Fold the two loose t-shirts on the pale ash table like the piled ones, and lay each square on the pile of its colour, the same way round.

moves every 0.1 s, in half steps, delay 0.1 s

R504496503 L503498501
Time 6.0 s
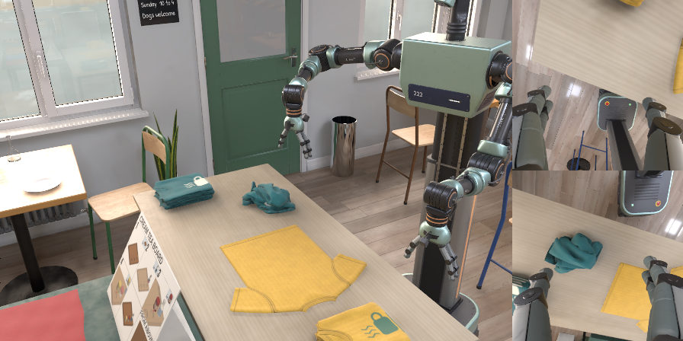C525 R531687697500600500570500429126t500425646i512574647m488574647e566611767 L624719545500600500430500571126t500575645i512426647m488426647e680668601

B504499497
B513497488
B526494476
B538491465
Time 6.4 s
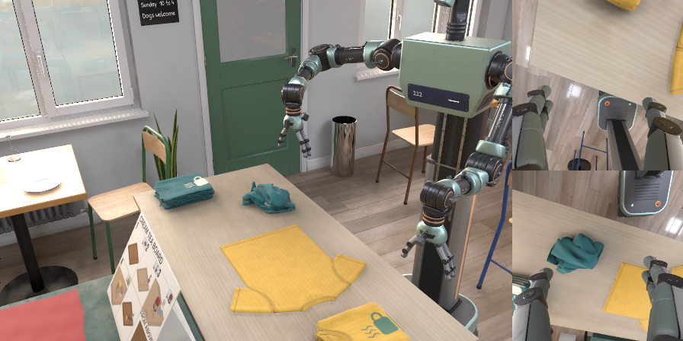C525 R529686700500600500568500426126t500425646i512574647m488574647e565611768 L616719545500600500432500574126t500575645i512426647m488426647e673668598

B547488457
B554485451
B558484447
B559484446
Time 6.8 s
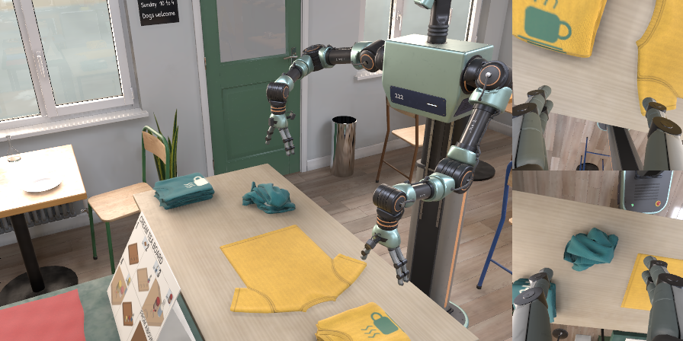C525 R511687709500600500557500418126t500425646i512574647m488574647e558611772 L577720544500600500443500582126t500575645i512426647m488426647e642668589

B555485448
B548487454
B540489462
B530492472
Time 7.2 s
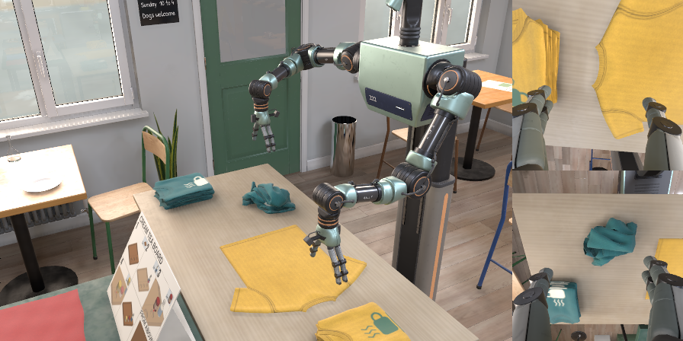C525 R497688722501600500545500411126t500425646i512574647m488574647e552610777 L539720549501600500455500589126t500575645i512426647m488426647e611669585

B517496484
hold
hold
hold
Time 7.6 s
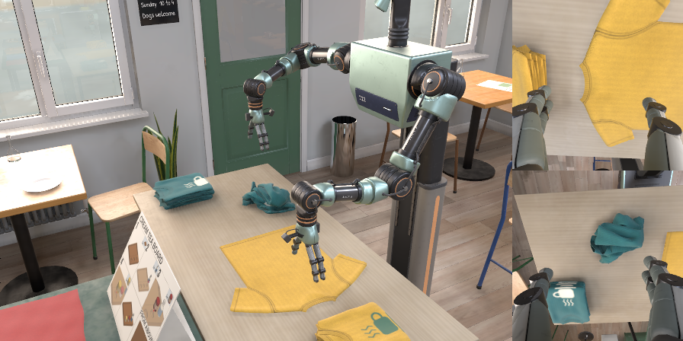C525 R495688724500600500543500410126t500425646i512574647m488574647e551610779 L532719551500600500457500590126t500575645i512426647m488426647e605669585

hold
R499500503
hold
hold
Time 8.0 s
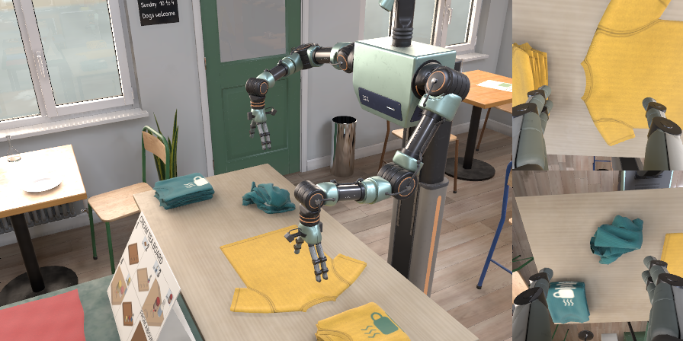C525 R495687725500600500543500410126t500425646i512574647m488574647e551611779 L532719551500600500457500590126t500575645i512426647m488426647e604668585

hold
hold
hold
R508502494500506500500t500503500i500497500m500497500 L509500504500506500500t500497500i500504500m500504500
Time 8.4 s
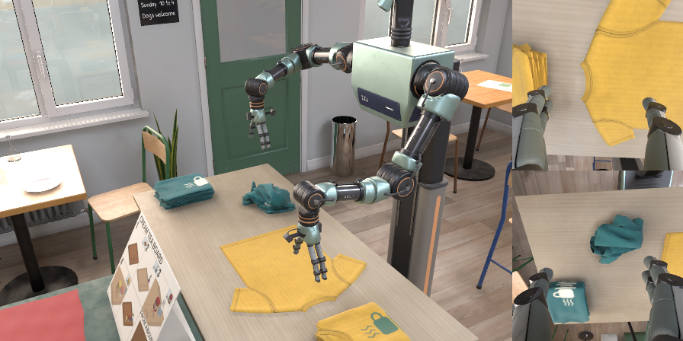C525 R495687724500600500543500410126t500425646i512574647m488574647e551611779 L533719551500600500457500590126t500575645i512426647m488426647e604668585

R510508485499510498500t500512500i500489500m500489500 L512504510501510502500t500488500i500512500m500512500
R515510476497514499500i500488500m500488500 L516506514499514503500t500488500i500512500m500512500
R516510475499516498500t500510499i500489499m500489499 L521506514499516503500t500490500i500511500m500511500
R519512472499518498500t500507499i500490499m500490499 L524506515501518502500t500493500i500511500m500511500
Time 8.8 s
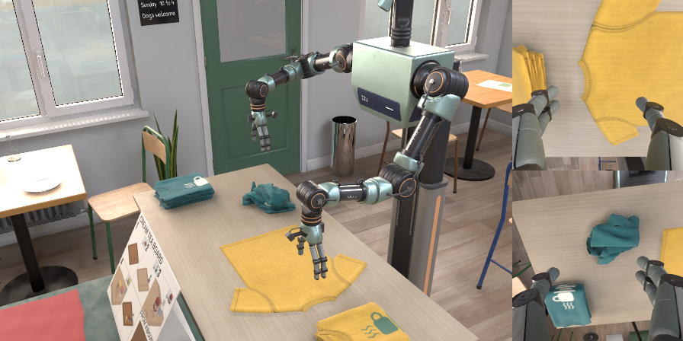C525 R497690721501600499534498406107t500437646i512561647m488561647e554625776 L535721553499600500466500594107t500563646i512439647m488439647e608671587

R518514470497520499500t500506500i500489500m500489500 L525508516501520502500t500494500i500511500m500511500
R517516468497520499500t500506500i500488500m500488500 L523508517499520503500t500494500i500511500m500511500
R519518467498522496500t500506500i500487500m500487500 L525510518499520503500t500494500i500511500m500511500
R521520466498522496500t500507500i500488500m500488500 L526508520499522503500t500493500i500511500m500511500
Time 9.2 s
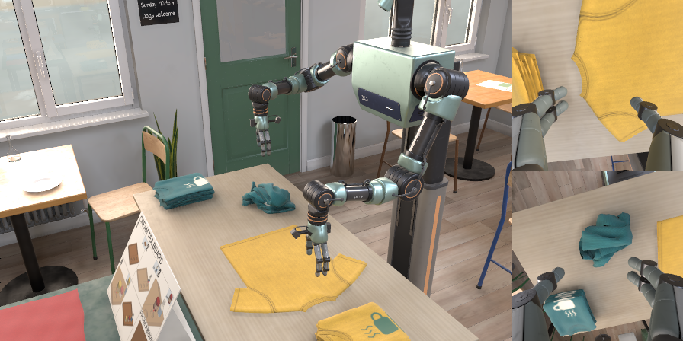C525 R500693714503600497520496402086t500445646i512548647m488548647e557640770 L540722557497600500479500598087t500556646i512452647m488452647e613673591

R522520464498524496500t500508500i500488500m500488500 L529510521502524504500t500492500i500511500m500511500
R522522461496524497500t500509500i500488500m500488500 L530512523502526504500t500491500i500512500m500512500
R521522459496524497500t500509500i500488500m500488500 L530512523499524503500t500491500i500512500m500512500
R523524458498526496500t500509500i500488500m500488500 L531510524499526503500t500491500i500512500m500512500
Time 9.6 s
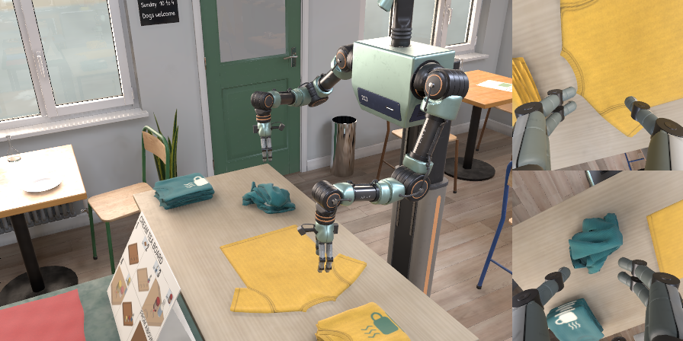C525 R504699706505600494503494400062t500454646i512534647m488534647e561652761 L545725562495600501497499600064t500546646i512465647m488465647e620676595

R524524460498528496500t500509500i500489500m500489500 L531510524499526503500t500492500i500512500m500512500
R523526458496528497500t500512500i500495500m500495500 L533512523500528504500t500489500i500506500m500506500
R523528458496528497500t500512500i500496500m500496500 L533512523500528504500t500488500i500505500m500505500
R524530456498528496500t500512500 L534512525501528502500t500488500
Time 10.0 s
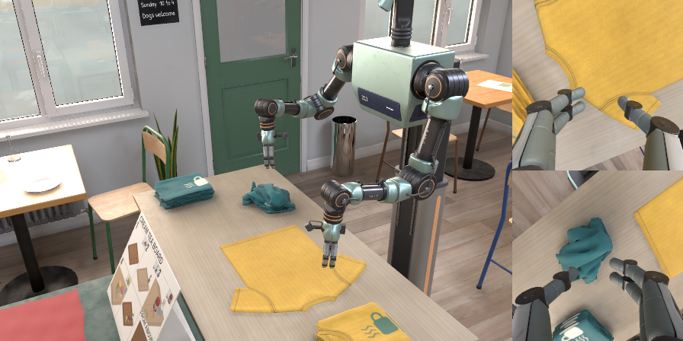C525 R509704697506599491483492402041t500467646i512525647m488525647e566663751 L552727567493600501517500599042t500534646i512475647m488475647e628678600

R527528456498528496500t500502499i500497499m500497499 L532512526501528502500t500497499i500504499m500504499
R524530456496528497500t500509498i500491498m500491498 L532512526500528504500t500491497i500509498m500509498
R524532456496528497500t500502500i500499500m500499500 L534512525500528504500t500496499i500502499m500502499
R525532457496528497500t500510498i500495499m500495499 L535512527500528504500t500490498i500505499m500505499
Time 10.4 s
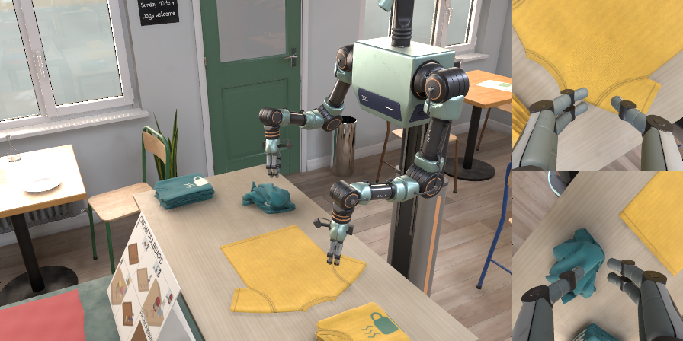C525 R513710689506599488465491407029t500474645i512520646m488520646e572670742 L557730572491600503534500594029t500526645i512480646m488480646e633678604

R525532457496528497500t500501501i500504501m500504501 L534512525499528503500t500499501i500496501m500496501
R523532458498528496500 L531512524499528503500
R522534457498528496500 L532514526501528502500
R522534457496528497500 L532514526502528504500
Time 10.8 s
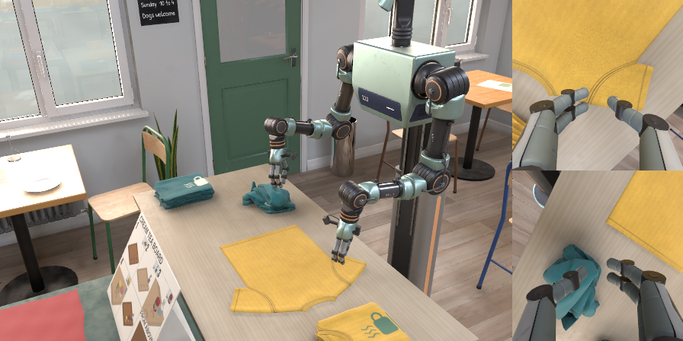C525 R518718679506599485445490417028t500477645i512522646m488522646e582676727 L564733578490599505554502584028t500523645i512478646m488478646e642678610

R523534458496528497500 L531512524500526504500
R524534460496528497500 L531510524500526504500
R522532461496526497500 L528510524499526503500
R521532462496524497500 L528510524499526503500
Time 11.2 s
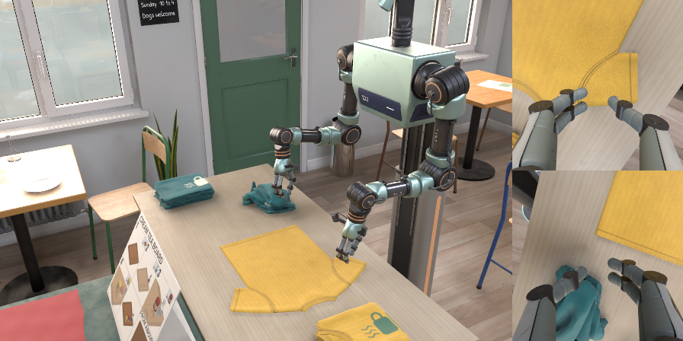C525 R522726670505598481429490430029t500476645i512523646m488523646e590678717 L570736583488599507569503572029t500524645i512478647m488478647e648677614

R519532463498524496500 L527510522499524503500
R519530467498522496500 L526510520501522502500
R519528467496522497500 L526510520501522502500
R518526470497520499500 L525508521499520503500
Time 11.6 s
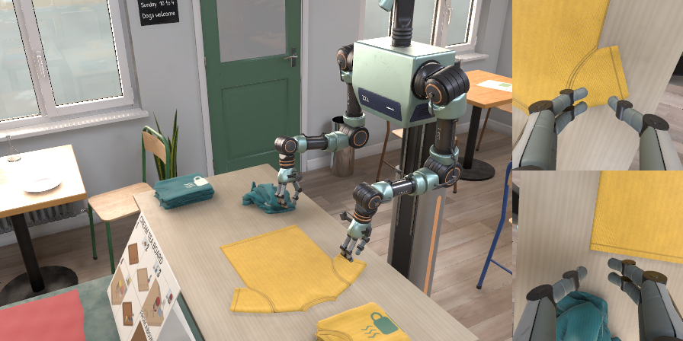C525 R526732663504598479418491443029t500476645i512523646m488523646e595678709 L576738587488599509580504559029t500524645i512478647m488478647e653676618

R518526470497520499500 L524508519499518503500
R517524473499518498500 L521506518499518503500
R514522475498518496500 L520506517501518502500
R513520477497516499500 L516506514501516502500
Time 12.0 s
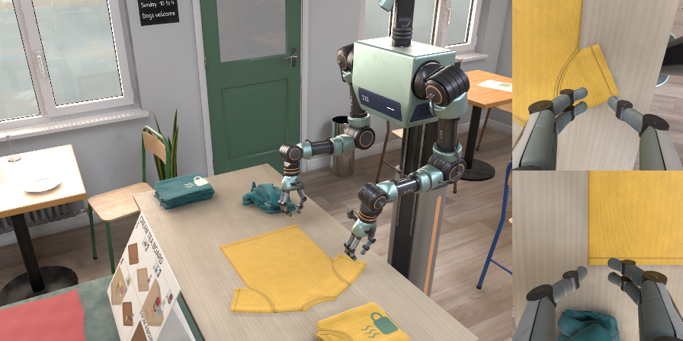C525 R529738657502597477411492454029t500476645i512523646m488523646e599678703 L580740591487599510587506548029t500524645i512478647m488478647e657674621

R512518480497512499500 L515506512501512502500
R510510488499508498500 L511502508
L506500503500502500500
hold
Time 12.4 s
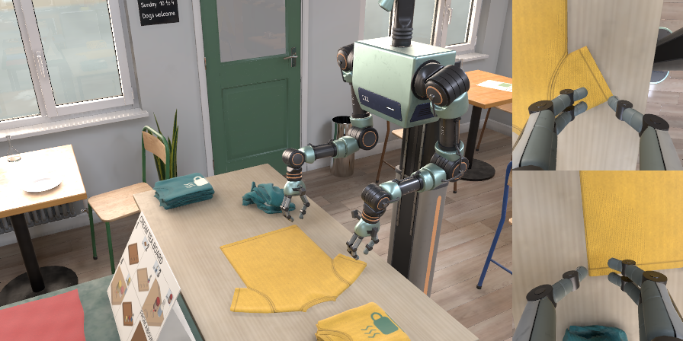C525 R530740654502597476409492460029t500476645i512523646m488523646e601677701 L582741592487599512590507543029t500524645i512478647m488478647e659673622

hold
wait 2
L501498502
R501498502
hold
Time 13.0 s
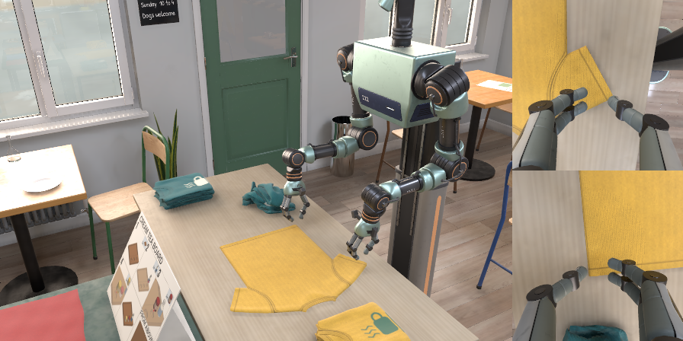C525 R530740654502597476409492460029t500476645i512523646m488523646e601677701 L582741592488599511590506543029t500524645i512478647m488478647e659673622

hold
L503498501
hold
R501502502 L503502501
R500506500 L500506500
R499512498 L500512500
R499518498 L497518499
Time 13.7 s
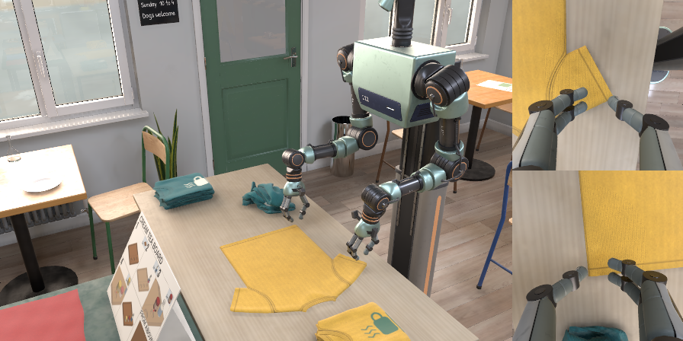C525 R530742654502597476409492460029t500476645i512523646m488523646e601677701 L582742592488599512590506543029t500524645i512478647m488478647e659674622

R497520499 L497520499499502498500
R497522499502500499500 L500520500
R496522497 L498520501
R496520497 L498520501
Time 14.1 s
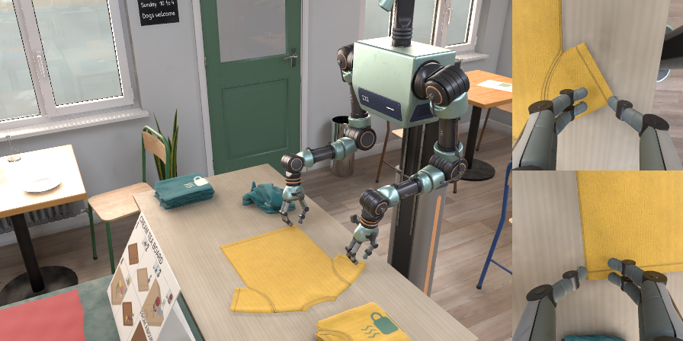C525 R529747654503597477409493460029t500476645i512523646m488523646e599678701 L581747592489599511590505542029t500524645i512478647m488478647e658674621

R497518499 L499518498499500498500
R500516500500498500500 L500516500
R500510500 L500510500
L501504502
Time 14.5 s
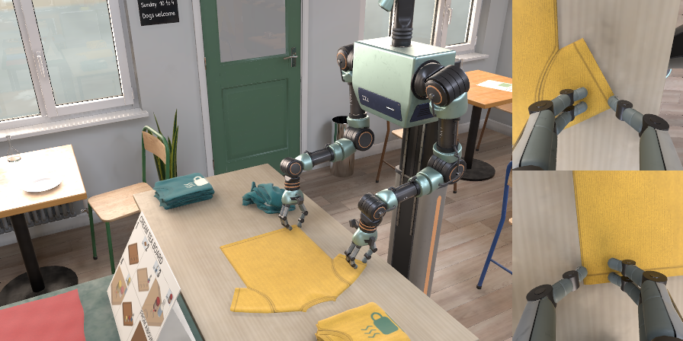C525 R528750653503597477409493459029t500476645i512523646m488523646e597678701 L581750592490599511591505542029t500524645i512478647m488478647e656675620

hold
hold
R499502498 L498504501
R496506497 L496506502t500501500
hold
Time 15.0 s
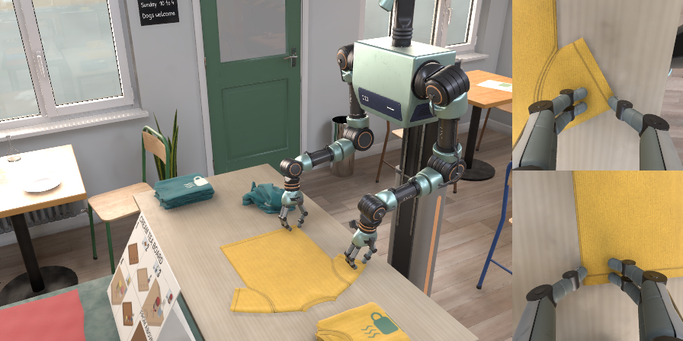C525 R528750653503597477409493459030t500476645i512523646m488522646e596678700 L581750592490599511591505542029t500524645i512478647m488478647e656675620

Lt500501501m500499500
hold
Rm500501501
hold
Rt500503500i500498500m500499500
R497504499t500506498i500496499m500497499 L497506499t500495499i500504499m500504499
R495504498499502503500t500513496i500491497m500491497 L496506497499498503500t500489497i500509498m500508498
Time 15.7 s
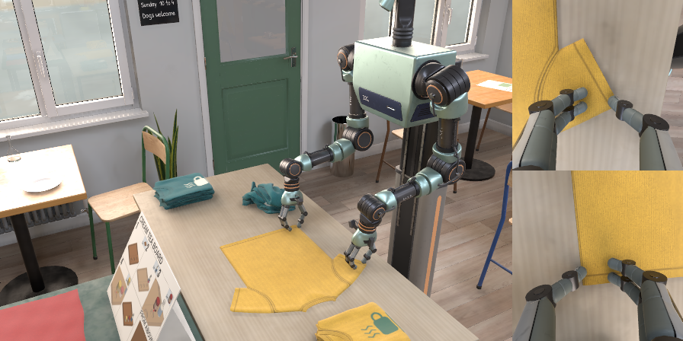C525 R528750653503597477409493459029t500476645i512522646m488522646e596678700 L581750592490599511591505542029t500524645i512478647m488477646e655675620

R495504498t500520492i500485495m500485495 L495504498t500481493i500515495m500514496
R496502497499500503500t500520492i500484495m500484495 L497504499497500504500t500479491i500517494m500517494
R499500498499500503500t500515494i500487496m500486496 L497502499t500484493i500514495m500515495
R499500498t500504499i500494499m500494499 L499500498i500510497m500511497
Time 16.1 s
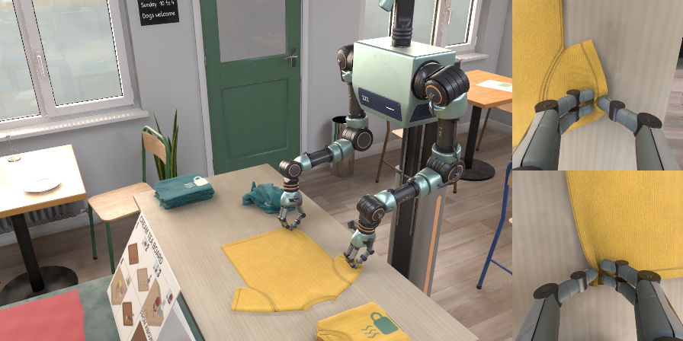C525 R526751652501597477409491460000t500496638i512507642m488508642e596678700 L579751591488599510590507543000t500505639i512492642m488491642e656675620

R497500499499500503500t500497503i500501502m500499501 L497498499t500493498i500507498m500508498
R497500499499500503500t500496504i500503503m500501502 L497498499499500503500t500492498i500508498m500508498
R497500499497502504500t500499502i500500501m500499501 L496500497t500491497i500509497m500509497
R496500497t500504499i500496499m500496499 L496500497499500503500t500489495i500510496m500510496
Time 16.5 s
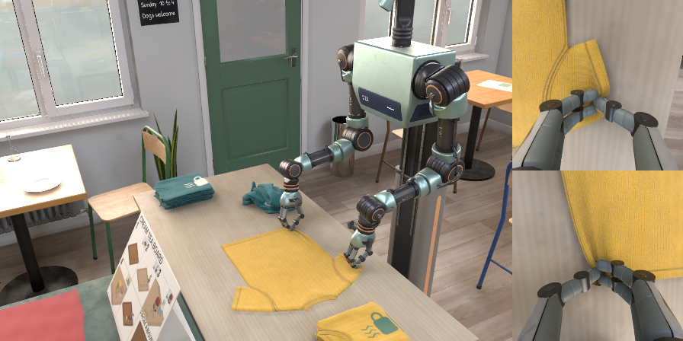C525 R526751652499597476409490460000t500494641i512507644m488507643e596678700 L579751591487599510590508542000t500505640i512493643m488492643e655675620

R495500498499500503500t500508496i500493497m500493498 Lt500488494i500511495m500512495
R495500498499500503500t500510495i500491497m500491497 L496500500499498503500i500511495
R497500499499500503500t500512494i500490496m500489496 Lt500487494
R500500500499500503500t500513493i500490496m500489495 L497500499i500512495m500512495
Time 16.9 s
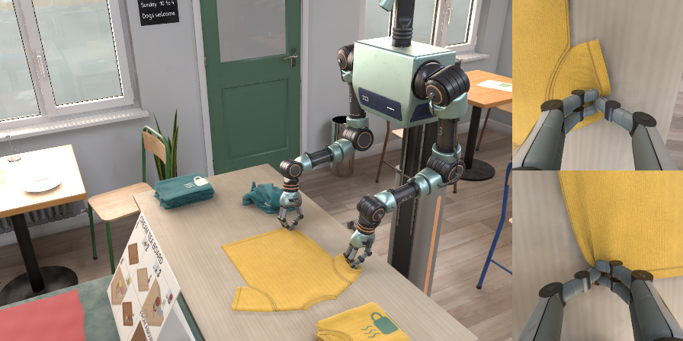C525 R525751652497597475409488461000t500496641i512503643m488505643e596678700 L578751591485599509590510543000t500505641i512494643m488493644e655675620

Rt500513493m500488495 L500500500498500501500m500513495
R500502500i500491496 Lt500487493
Rt500512494m500489495 Lt500486492i500513494m500514494
Rt500508497i500493497m500493497
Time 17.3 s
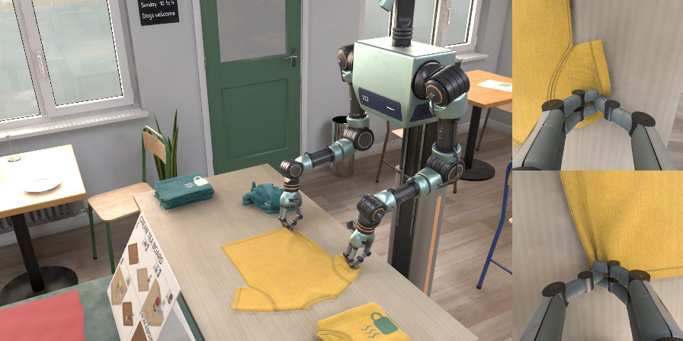C525 R525751652497597475409487461000t500500639i512501642m488501642e597678700 L577751591485599508590510543000t500504641i512494644m488493645e655675620

Rt500509495i500492496m500492496
Rt500511494i500490495m500490495
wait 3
R500496500 L500484500
R500490500501500497500 L496466497
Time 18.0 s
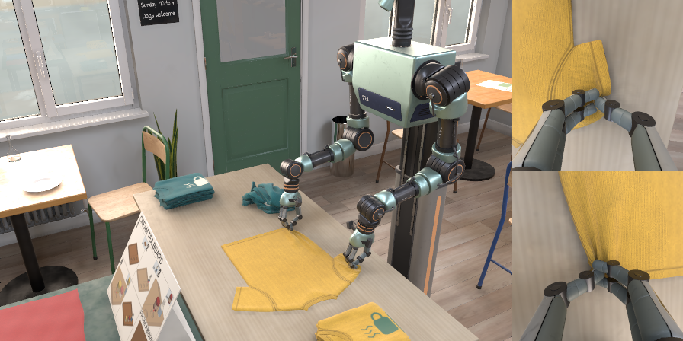C525 R525751652497597475409487461000t500501640i512501643m488501643e597678700 L577750591485599508590510543000t500505641i512494644m488493645e655675621

R497488499i500490495 L491456496503500501500i500513494
R495486498501500497500t500506498i500494498m500493498 L487456493
R495486498501500497500t500506497i500493497m500493497 L484458491
R495486498501498497500t500509495i500491496m500490496 L479458491t500485492m500514493
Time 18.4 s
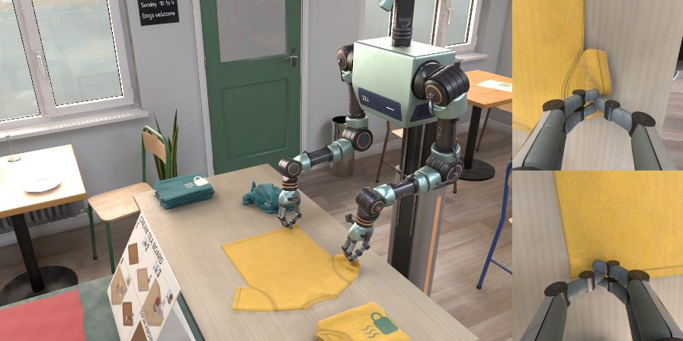C525 R524748651499597476409489461000t500501640i512501643m488502644e595678699 L575741589484598509590510543000t500505641i512495644m488493645e654675620

R494488497500498496500t500512493i500488494m500487494 L474460489
R491488496500500496500 L470462486501500502500
R491488496503500496500 L467464484
R494490497t500511494i500490495m500489494 L467470484
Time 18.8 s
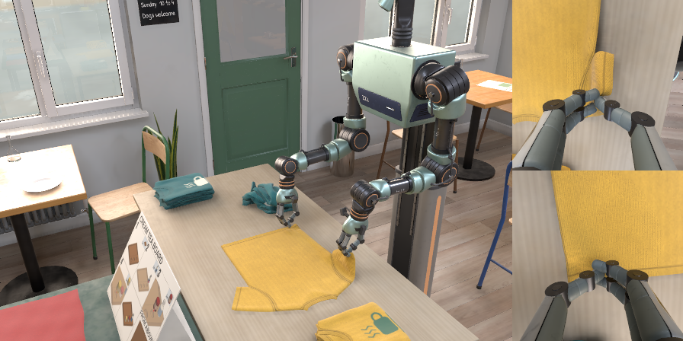C525 R522746650502597477409492460000t500501640i512500643m488501644e592678698 L568734586484598510589510543000t500504642i512494644m488493645e648676618

Rt500505497i500495498m500494497 L479482491
R500496500t500499501i500500501m500499500 L496494497502500499500m500515493
R503498501499500498500t500493503i500505502m500504502 L503498501
R503498501t500493503m500504502
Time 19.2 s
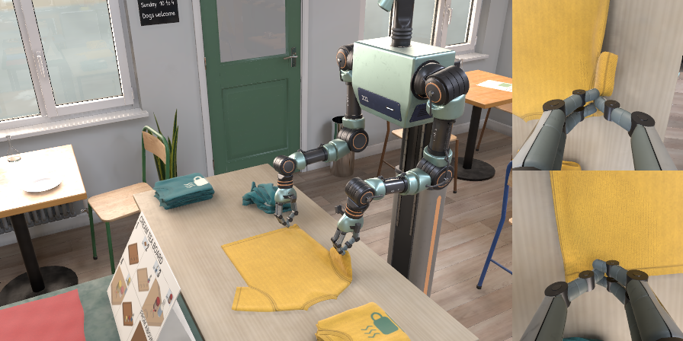C525 R521745650502597477409493460000t500500641i512502645m488502645e591678698 L566731585484598510590510543000t500504642i512494644m488493645e645677616

hold
Rt500494502i500504502m500503501 Li500514494
Rt500494502
Rm500503501
Rt500494502 Lt500484491
R504498503501496502500t500492503i500506502m500506502
R505498502501488502500t500483503i500515502m500514502 L503498501503500501500
